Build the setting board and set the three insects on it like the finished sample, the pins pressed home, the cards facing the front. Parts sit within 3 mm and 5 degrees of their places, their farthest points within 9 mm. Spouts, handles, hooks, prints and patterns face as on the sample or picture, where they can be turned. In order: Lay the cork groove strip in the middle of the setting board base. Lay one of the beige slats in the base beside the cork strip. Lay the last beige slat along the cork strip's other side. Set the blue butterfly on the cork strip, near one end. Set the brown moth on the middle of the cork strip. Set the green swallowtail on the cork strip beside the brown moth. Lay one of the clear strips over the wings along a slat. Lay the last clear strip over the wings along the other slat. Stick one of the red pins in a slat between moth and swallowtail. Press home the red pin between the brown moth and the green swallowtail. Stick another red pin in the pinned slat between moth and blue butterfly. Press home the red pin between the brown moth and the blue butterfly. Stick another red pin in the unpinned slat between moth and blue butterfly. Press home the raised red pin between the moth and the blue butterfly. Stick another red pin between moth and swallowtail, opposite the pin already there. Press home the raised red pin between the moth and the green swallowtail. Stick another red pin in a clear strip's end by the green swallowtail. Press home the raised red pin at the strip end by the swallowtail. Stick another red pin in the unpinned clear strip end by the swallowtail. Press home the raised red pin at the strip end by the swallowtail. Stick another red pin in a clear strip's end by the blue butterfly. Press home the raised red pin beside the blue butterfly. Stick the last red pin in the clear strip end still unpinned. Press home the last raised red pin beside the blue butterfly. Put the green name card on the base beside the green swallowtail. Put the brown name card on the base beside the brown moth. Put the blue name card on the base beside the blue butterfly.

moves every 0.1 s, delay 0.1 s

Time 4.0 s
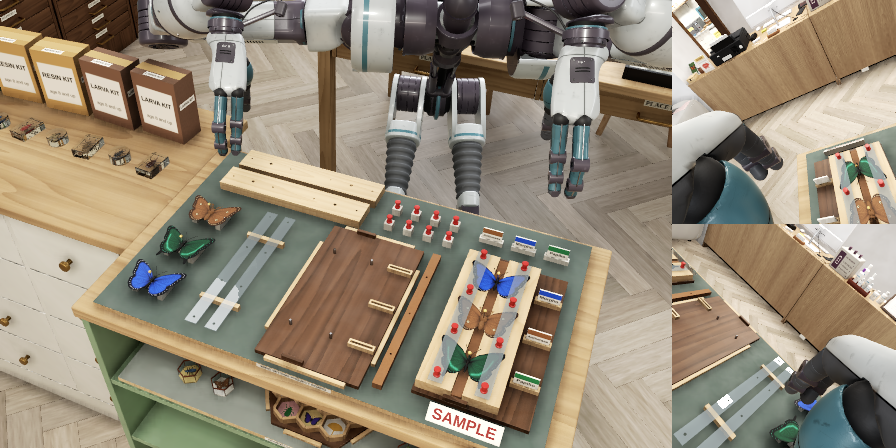C542 R451685531500600499492499400119t521486652i530630654m506630655e394687639 L582659469500600499509501600119t521514652i530370654m506370654e684651530

hold
B498499495
B491496481
B482493462
B474491446
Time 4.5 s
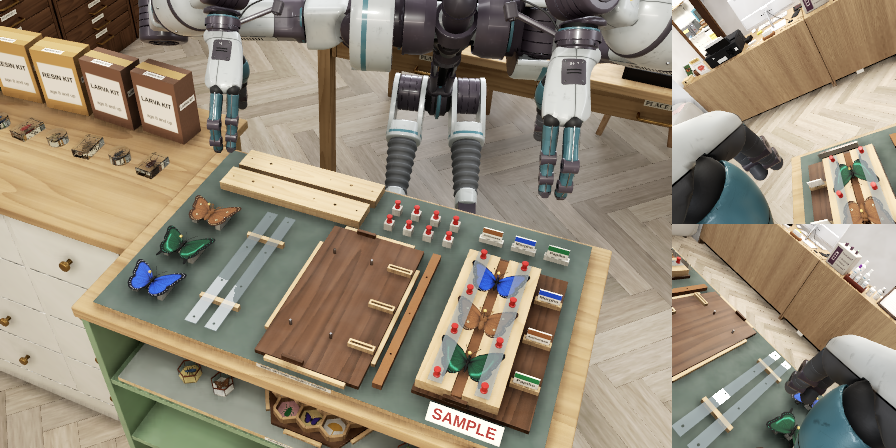C542 R445685539499600500487500401119t521486652i530630654m506630655e393686651 L572660470499600500514500599119t521514652i530370654m506370654e677652528

B470489436
B468489433
B470490437
B475492448
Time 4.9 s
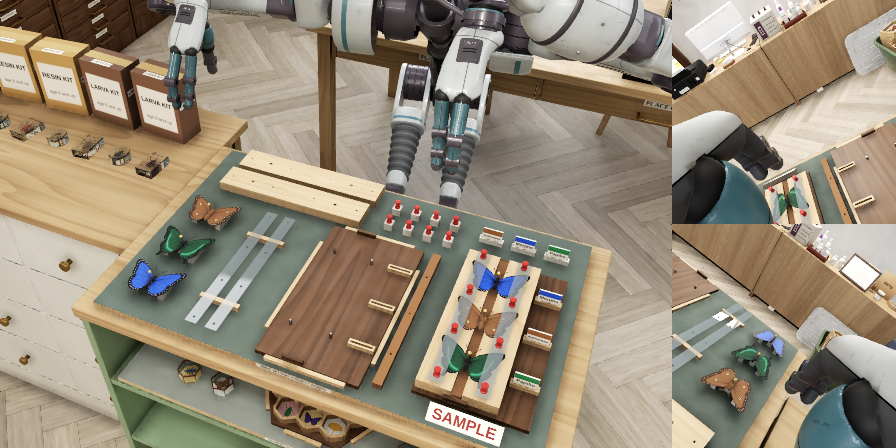C542 R422685579500600499469499405119t521486652i530630654m506630655e392687697 L534659488500600500532500595119t521514652i530370654m506370654e649651524

B483494464
B492497483
hold
hold
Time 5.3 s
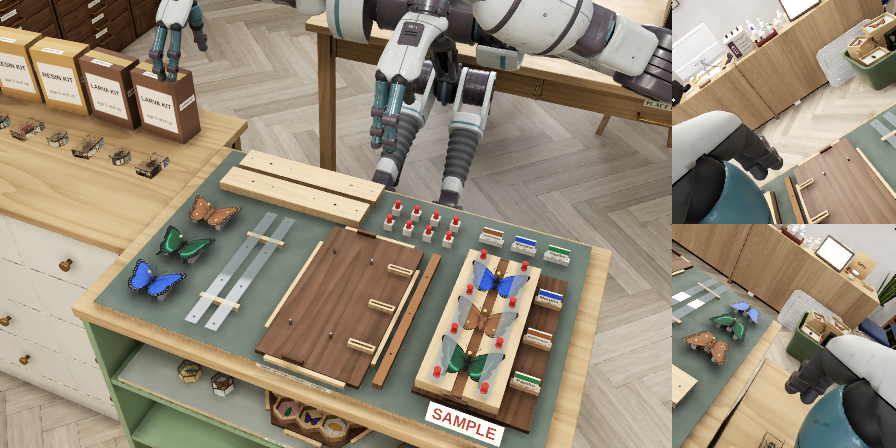C542 R416685594500600499463499407119t521486652i530630654m506630655e394687713 L522658495500600499538501592119t521514652i530370654m506370654e639651523

hold
hold
hold
hold
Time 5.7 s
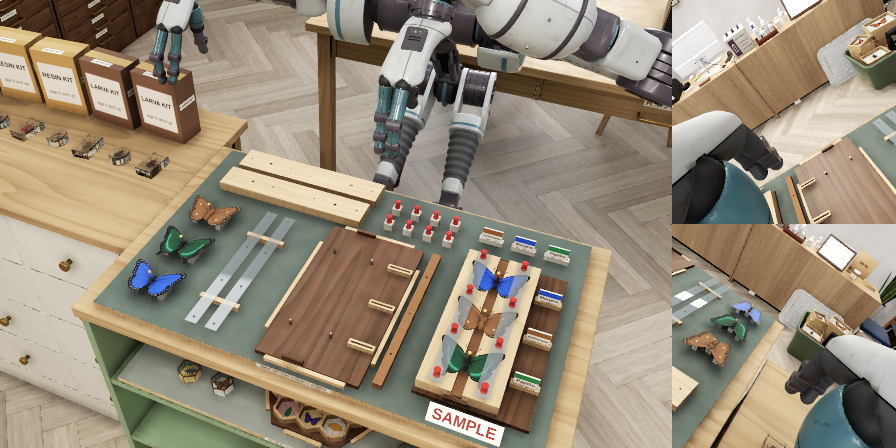C542 R416685593500600500463499407119t521486652i530630654m506630655e394687713 L523659495500600500538501592119t521514652i530370654m506370654e639651523

hold
hold
hold
hold
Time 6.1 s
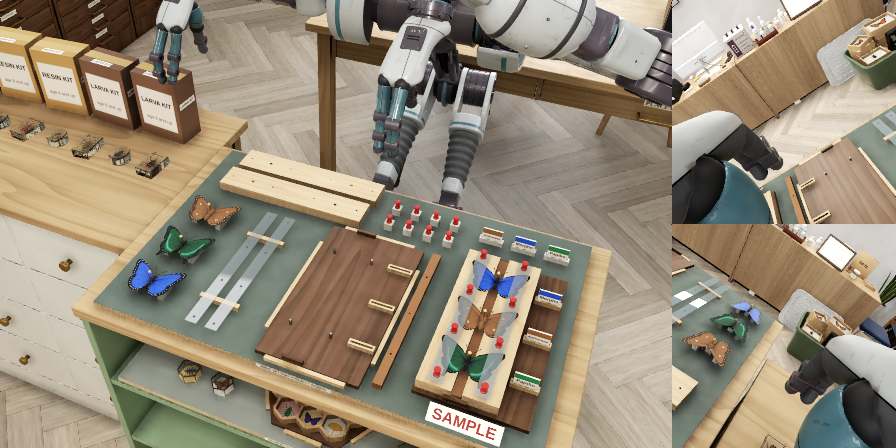C542 R416685592500600500463500407119t521486652i530630654m506630655e394687713 L523659494500600500538500592119t521514652i530370654m506370654e639651523

hold
Li501500500
Li502500500m501500500
Li503500500m503500500
hold
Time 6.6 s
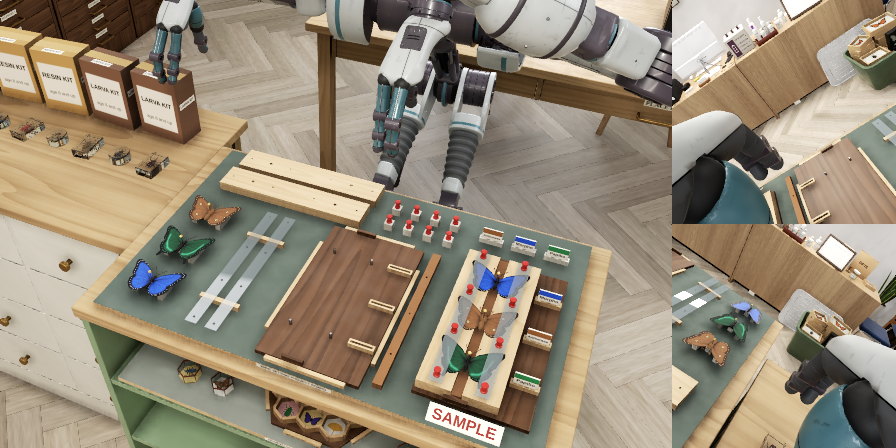C542 R416685592500600500463500407119t521486652i530630654m506630655e394687713 L523659494500600500538501592119t521514652i531371654m506370654e639651523

hold
Li501500500
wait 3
L500501500500501499500
L500504499501503498500
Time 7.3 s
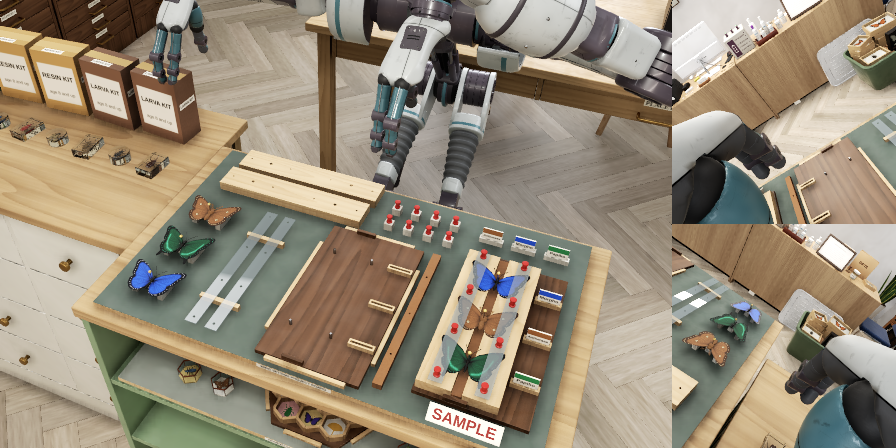C542 R416685593500600500463499407119t521486652i530630654m506630655e394687713 L523659494500600500538501592119t521514652i534371654m509370654e639651523

L500507497503505497500
L501510496504506496500e499502499
L501512495504508495500e500500500
L501515495505511494500e500500500
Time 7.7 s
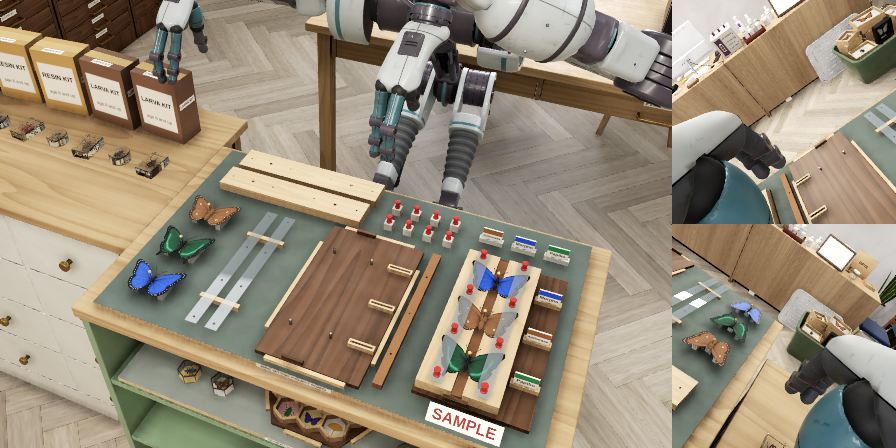C542 R416685592500600500463499407119t521486652i530630654m506630655e394687713 L523662493505600503545495589119t521514652i534371654m509370654e638652523

L502517493506513493500e498502499
L502518492507515493500e497504498
L502521491508517493500e497504498
L503522491509519494500e497504498
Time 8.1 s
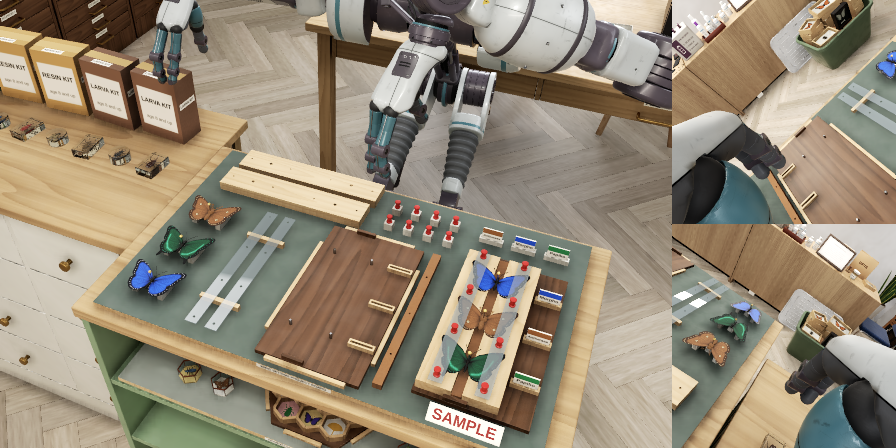C542 R416685593500600500463499407119t521486652i530630654m506630655e394687713 L524669491516598510560482578119t521514652i534371654m509370654e637653522

L504521489509520495500e497504498
L504521488508521496500e496503498
L504522487508521498500e497504498
L504523486508522499500e497505498
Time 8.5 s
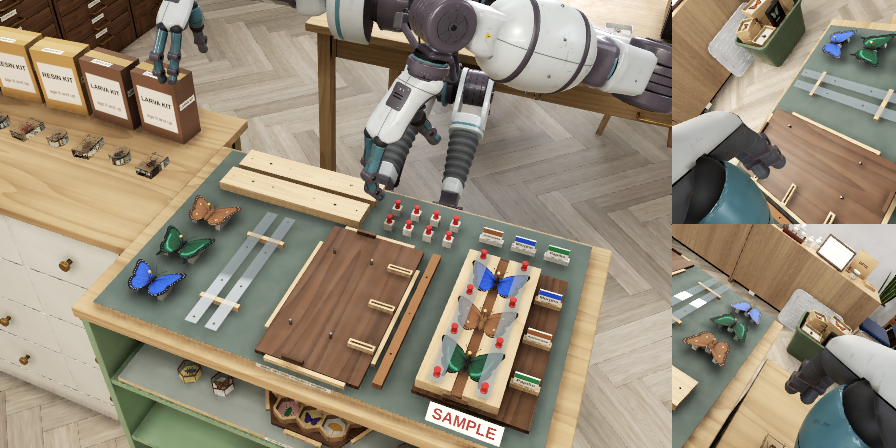C542 R416685593500600500463499407119t521486652i530630654m506630655e394687713 L526678487527595515578469555119t521514652i534371654m509370654e636655521

L504522484508522501500e497505498
L504522484507523503500e495505497
L503521483506522505500e497505498
L503521482505521506500e497506498
